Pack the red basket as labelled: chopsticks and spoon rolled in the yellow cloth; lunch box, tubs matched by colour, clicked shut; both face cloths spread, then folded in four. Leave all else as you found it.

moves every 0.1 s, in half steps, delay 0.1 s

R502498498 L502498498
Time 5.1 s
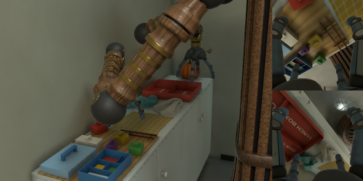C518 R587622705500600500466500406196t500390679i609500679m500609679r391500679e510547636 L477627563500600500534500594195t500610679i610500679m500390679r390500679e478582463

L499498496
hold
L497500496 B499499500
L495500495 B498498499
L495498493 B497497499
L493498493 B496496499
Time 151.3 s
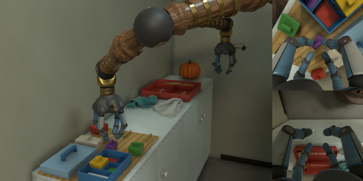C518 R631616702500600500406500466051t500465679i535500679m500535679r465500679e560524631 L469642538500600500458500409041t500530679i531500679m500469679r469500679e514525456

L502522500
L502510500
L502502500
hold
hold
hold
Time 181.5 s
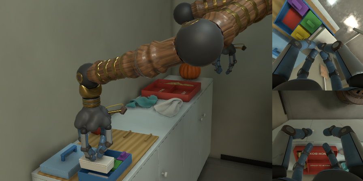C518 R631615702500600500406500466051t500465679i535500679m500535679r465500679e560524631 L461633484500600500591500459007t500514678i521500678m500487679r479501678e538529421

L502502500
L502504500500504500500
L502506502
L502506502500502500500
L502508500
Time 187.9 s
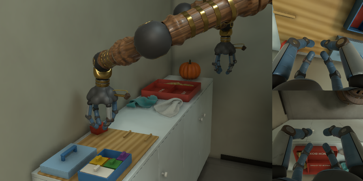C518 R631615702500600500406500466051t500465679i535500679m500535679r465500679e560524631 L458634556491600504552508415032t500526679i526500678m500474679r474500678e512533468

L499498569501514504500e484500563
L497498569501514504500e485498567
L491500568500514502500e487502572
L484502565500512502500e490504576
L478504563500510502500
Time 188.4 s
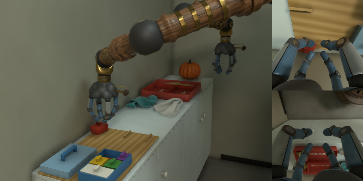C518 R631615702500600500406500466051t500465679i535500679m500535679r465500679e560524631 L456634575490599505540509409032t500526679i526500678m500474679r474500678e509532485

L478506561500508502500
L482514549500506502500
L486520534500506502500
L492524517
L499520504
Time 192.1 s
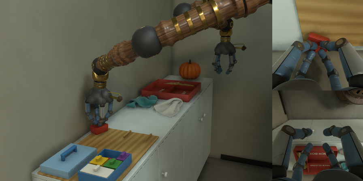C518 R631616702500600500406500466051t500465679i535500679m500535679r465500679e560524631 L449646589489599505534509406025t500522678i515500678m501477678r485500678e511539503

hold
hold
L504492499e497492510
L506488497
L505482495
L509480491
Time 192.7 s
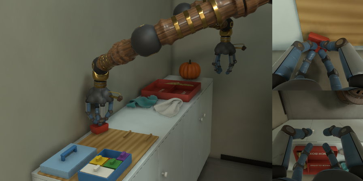C518 R631616702500600500406500466051t500465679i535500679m500535679r465500679e560524631 L449645589489599505533509406025t500522678i515500678m501477678r485500678e510537501

L510482485500502500500
L514486480498506500500t500494497m498509496r510500494
L513490476498506500500t500493496i491500494m497510495r512500493
L513492476500506500500t500492496i489500493m497512494r513500492
L513492476500506500500r514500492
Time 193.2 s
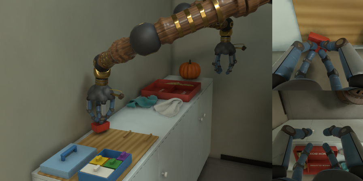C518 R631616702500600500406500466051t500465679i535500679m500535679r465500679e560524631 L452641584489599505530508405025t500522678i515500678m501477678r485500678e509536494

L513490476500504500500t500492496i489500494
L512492480500504500500
L510492483
L509494489498502500500
L507494491498502500500
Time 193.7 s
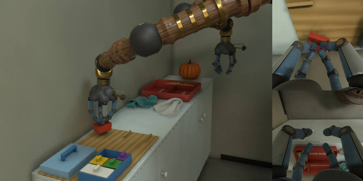C518 R631615702500600500406500466051t500465679i535500679m500535679r465500679e560524631 L455640578488599505527508404025t500522678i515500678m501477678r485500678e509535487

hold
hold
hold
L505494491500506500500
L508492481500512500500e498492486
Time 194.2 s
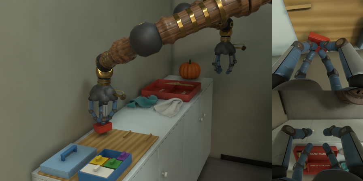C518 R631616702500600500406500466051t500465679i535500679m500535679r465500679e560524631 L455640578489599505525508404025t500522678i515500678m501477678r485500678e509535486

L508488471500516500500
L512484466500520500500i490500495m497513493
L513482462500522500500
L515482458500524498500
L515482458500526498500
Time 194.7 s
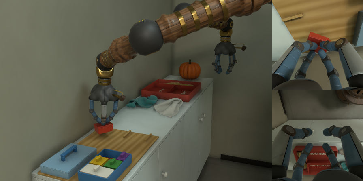C518 R631615702500600500406500466051t500465679i535500679m500535679r465500679e560524631 L458636569489599507508508401025t500522678i515500678m501477678r485500678e510531475

L515482458500526500500
L515484458500526500500e505486463
L515482458500526498500e505484465
L515480458500524498500e507482463
L517482457500524500500e507484465
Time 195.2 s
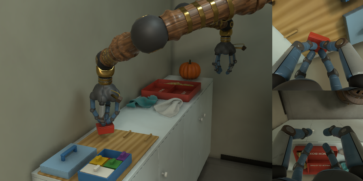C518 R631615702500600500406500466051t500465679i535500679m500535679r465500679e560524631 L461632558492599509483508402025t500522678i515500678m501477678r485500678e512527462

L514484456500526500500
L512486454500524500500
L512490454500522500500
L512492454500522498500
L510494452500520498500
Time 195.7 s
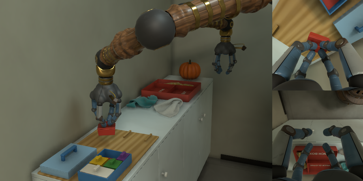C518 R631615702500600500406500466051t500465679i535500679m500535679r465500679e560524631 L464629545494599511461508408025t500522678i515500678m501477678r485500678e516523450

L510496452500520500500e512488470
L512498452498520500500t501491495i491501495m496513493
L510496452498520500500
L510496454500520500500
L510496452500520500500
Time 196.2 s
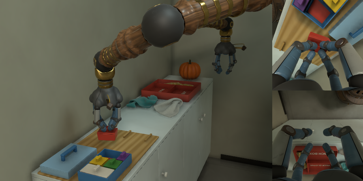C518 R631615702500600500406500466051t500465679i535500679m500535679r465500679e560524631 L466629532496599512444508418025t500522677i515500678m500477678r485500678e521520440

L510496452500518500500
L510496452500518500500
L512498452500520500500e513488476
L510498454498520500500e513488478
L509502462498516500500e512500484
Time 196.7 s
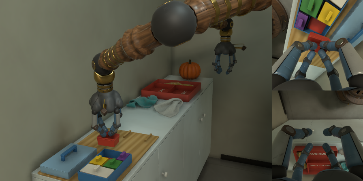C518 R631615702500600500406500466051t500465679i535500679m500535679r465500679e560524631 L469629519498599512430508429025t500522677i515500678m500477678r485500678e526518431

L507510473500512498500e509506491
L504516485e502508500
L503514496t501491496
hold
hold
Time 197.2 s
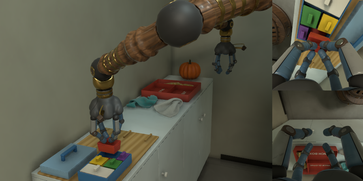C518 R631615702500600500406500466051t500465679i535500679m500535679r465500679e560524631 L469632513500599512425508435025t500522678i515500678m500477678r485500678e528519429

L502496502500500502500t501491495i492501496
Lt501491495
Lt501491495
Lt501491495
L502500500t501491495
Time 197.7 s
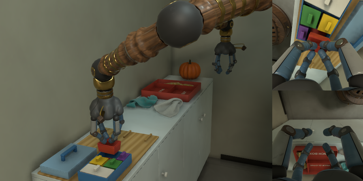C518 R631615702500600500406500466051t500465679i535500679m500535679r465500679e560524631 L469632514500599512425508435025t500522678i515500678m500477678r485500678e528519429

Lt501491495
L500502502t501491495
L500506502t501491495
L502508500t501491495
L502506500t501491495
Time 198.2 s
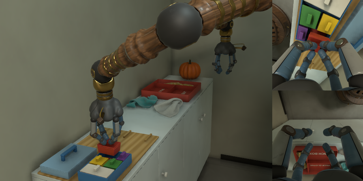C518 R631615702500600500406500466051t500465679i535500679m500535679r465500679e560524631 L469634514500599512425508435025t500522677i515500678m500477678r485500678e528521430

L502506500t501491495
L502508500t502491495
L502508500t502491495
L504508501t502491495
L504508501t502491495
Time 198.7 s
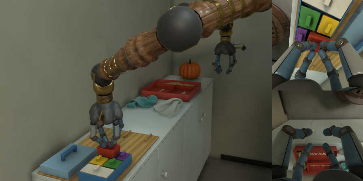C518 R631615702500600500406500466051t500465679i535500679m500535679r465500679e560524631 L469637513500599512425508435025t500522677i515500678m500477678r485500678e528523430

L502508502t502491495
L502508502t502491495
L502508500t502491495
L502506500t502491495
L502506502t502491495
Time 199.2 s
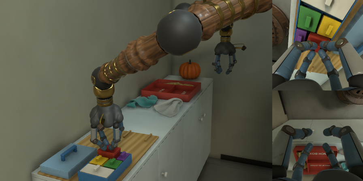C518 R631615702500600500406500466051t500465679i535500679m500535679r465500679e560524631 L469640513500599512425508435025t500522677i515501678m500477678r485500678e528525431

L502506502t502491496
L502508502t502491496
L504508501t502491495
L504508501t502491495
L502506500t502491495
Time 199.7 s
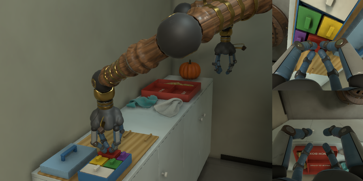C518 R631615702500600500406500466051t500465679i535500679m500535679r465500679e560524631 L469643514500599512425508435025t500522677i515501678m500477678r485500678e528527432

L502506500t502491495
L502506500t502491495
L502506502t502491495r514499491
L502502502t502491495
L504502501t502491495m497513493
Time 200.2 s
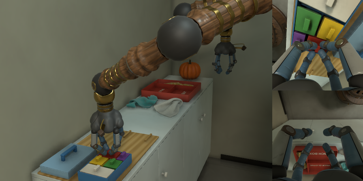C518 R631615702500600500406500466051t500465679i535500679m500535679r465500679e560524631 L469645513500599512425508435025t500522677i515501678m500478677r485500678e528528432

Lt502491495r514499492
L502496502t502491495
Lt502490495
Lt502490496
L504498499t502490496
Lt502490495
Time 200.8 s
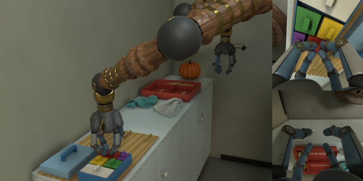C518 R631615702500600500406500466051t500465679i535500679m500535679r465500679e560524631 L469645513500599512425508435025t500522678i515501678m500478677r485500678e528528432

Lt502490495
Lt501492496i493500497m497510495r512499494
Lt500497499i498500499m499504499r505500498
L502496502t500501500i501500500m500499500r499500500
L504494501t500501500i501500500
L504494501t500502499i502500499m500498499r498500499
L502494502t500502499i502500499r498500499
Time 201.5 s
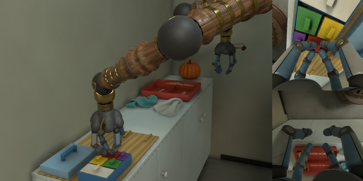C518 R631615702500600500406500466051t500465679i535500679m500535679r465500679e560524631 L469644514500599512425508435029t500524678i516500678m501476677r483500678e528528432

L500492500t500505500i506500500m500495500r494500500
Lt500506501i512500501m500494501r488500501
Lt500503501i511500501
Lm499499502
Lm499500501
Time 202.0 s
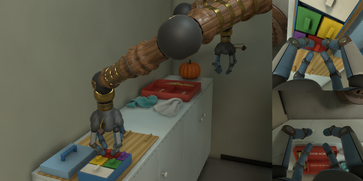C518 R631615702500600500406500466051t500465679i535500679m500535679r465500679e560524631 L469644513500599512425508435040t500529679i528501679m501470678r472500678e528527432

Lt500498500i499499500r501500500
L504488501m500502499
L502476502t500496498i494500497m500507497r506500497
L498462500498496500500t500499500i499500500m500501500r501500500
L496456501498492498500t500497498i495500498m500505498r505500498
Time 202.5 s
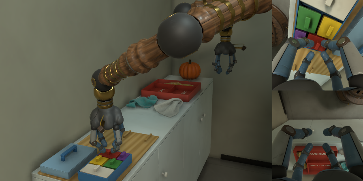C518 R631615702500600500406500466051t500465679i535500679m500535679r465500679e560524631 L468639513499599512426507434032t500526678i525500677m500474677r475500677e528525431

L484462502498484498500t500494497i491500496m500508496r508500496
L470476504498474498500t500501501i501500501m500499501r499500501
L466488504498468498500t500499500i499500500m500501500r501500500e479498527
L466496504498468498500t500496499i495500498m500505498r505500498e480500529
L464496503498468498500t500502501i504500502m500497502r496500502
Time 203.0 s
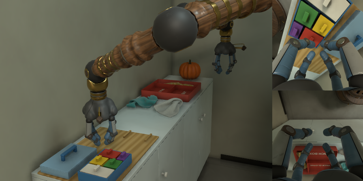C518 R631615702500600500406500466051t500465679i535500679m500535679r465500679e560524631 L461634514499600510443507418025t500523677i521500676m500478676r479500676e525522434

L464496505498468498500t500504502
L464496505496468499500
L466496502496468499500
L466496504496468501500
L466498504496468501500
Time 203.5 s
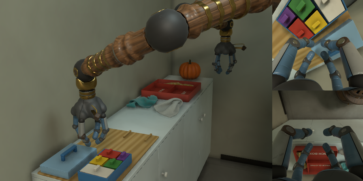C518 R631615702500600500406500466051t500465679i535500679m500535679r465500679e560524631 L450633515498600506471506404033t500526679i526500679m500474679r474500679e521524442

L466498504498468498500e481504537
L466496502498468498500e479500539
L464496503496468501500
L464496505496468501500
L466496504498468498500
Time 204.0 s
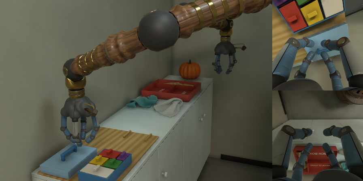C518 R631615702500600500406500466051t500465679i535500679m500535679r465500679e560524631 L440633515499600503502503400033t500526679i526500679m500474679r474500679e516525451

L466496504498468498500
L464498503496468501500
L466500502496470501500
L472508504498474500500
L480518503498480500500e488512546
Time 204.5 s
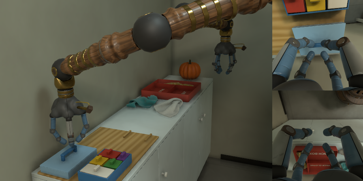C518 R631615702500600500406500466051t500465679i535500679m500535679r465500679e560524631 L430634516500600501530501405033t500526679i526500679m500474679r474500679e513527461

L492522501498490500500
L500516500
L504508499
hold
hold
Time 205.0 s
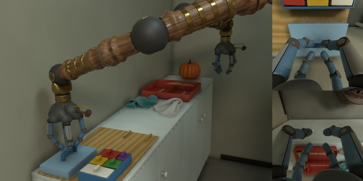C518 R631615702500600500406500466051t500465679i535500679m500535679r465500679e560524631 L429639516500600500535500406033t500526679i526500679m500474679r474500679e512529465

hold
L502498502
L502502502
L502508502
L502514500
L502516500
